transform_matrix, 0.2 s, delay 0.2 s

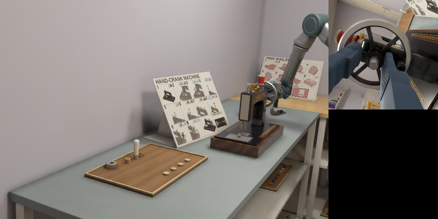R 450 -202 176, 49 87 0, 4 -2 -100, 35. Base. Camera 727 1680 521, 10 -97 -23, -99 -11 5
matrix: 0.870 0.036 0.491 0.450 -0.490 -0.024 0.871 -0.202 0.043 -0.999 -0.003 0.176; gripper: 0.035
base: 0.000 0.000 0.000

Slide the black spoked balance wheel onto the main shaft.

matrix: 0.866 0.037 0.498 0.445 -0.498 -0.021 0.867 -0.213 0.043 -0.999 0.000 0.174
